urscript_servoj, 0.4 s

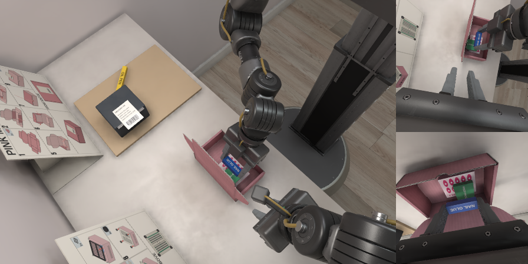R joints 18 9 -58 98 14 -87 -135, 467 -42 81, 41 0 -91, 1 100 1, 61. L joints 74 29 -86 94 -66 -2 60, 525 100 226, -1 -42 -91, -100 1 0, 23. Torso joints 928. Base. Camera 658 107 864, -22 -34 -91, -74 67 -7
servoj([0.3118, 0.1539, -1.0052, 1.7177, 0.2361, -1.5251, -2.3503]) # right
rq_move(114) # right
servoj([1.2949, 0.5114, -1.4933, 1.6410, -1.1443, -0.0314, 1.0472]) # left
rq_move(202) # left
set_torso([0.928])
set_base([0.000, 0.000, 0.0000])

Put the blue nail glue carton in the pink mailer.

servoj([0.2969, 0.1414, -0.9859, 1.6363, 0.2183, -1.4425, -2.3523]) # right
rq_move(120) # right
servoj([1.2951, 0.5112, -1.4931, 1.6422, -1.1451, -0.0315, 1.0489]) # left
